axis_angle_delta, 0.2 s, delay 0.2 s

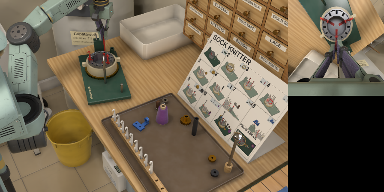R 659 403 173, 1 0 -100, -73 69 -1, 3. Base. Camera 195 -811 1016, 35 64 -68, 88 -47 2

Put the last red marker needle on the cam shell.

position: 0.1 0.1 -1.3; gripper: 0.0
